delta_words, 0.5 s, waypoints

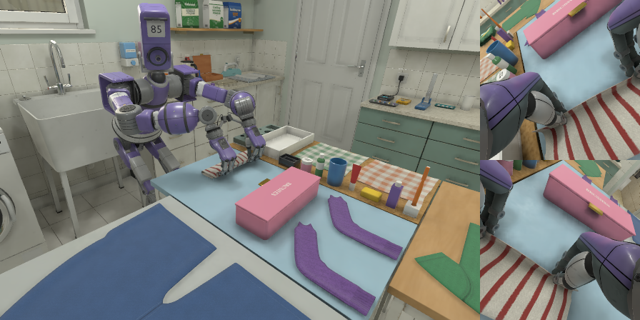R -43 512 931, -10 98 15, 71 18 -68, 0, tips 15 42 124, 22 52 126, 4 51 125, -13 47 122. L 59 511 1039, -15 98 10, -71 -18 68, 0, tips 14 -41 126, 21 -53 126, 3 -51 126, -13 -47 122. Base. Camera 542, 1 45 89, 100 -3 0

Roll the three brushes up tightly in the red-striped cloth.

R right 16 down 14 near 15 tipaway 0t501513495i499492497m500497499r500500500 L right 16 down 14 near 16 tipaway 0t503484494i499512495m501505497r500500500 B500500500
